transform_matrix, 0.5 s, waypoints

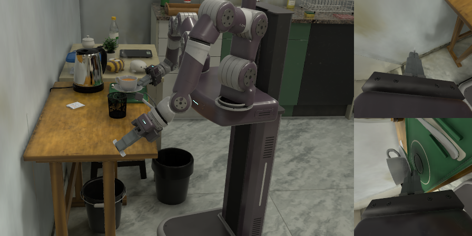R 198 -554 798, 86 39 -32, -30 -12 -95, 3. L 466 258 913, 78 -11 -61, -52 -67 -54, 0. Base. Camera 696 1346 1512, -32 -85 -41, -94 33 4
right matrix: 0.412 -0.299 0.861 0.198 -0.911 -0.124 0.393 -0.554 -0.011 -0.946 -0.323 0.798; gripper: 0.003
left matrix: 0.349 -0.516 0.782 0.466 -0.738 -0.666 -0.109 0.258 0.577 -0.539 -0.613 0.913; gripper: 0.000
base: 0.000 0.000 0.000

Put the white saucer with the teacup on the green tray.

right matrix: 0.411 -0.289 0.865 0.198 -0.912 -0.121 0.393 -0.554 -0.009 -0.950 -0.313 0.796; gripper: 0.000
left matrix: 0.350 -0.516 0.782 0.466 -0.738 -0.666 -0.109 0.258 0.577 -0.539 -0.614 0.913
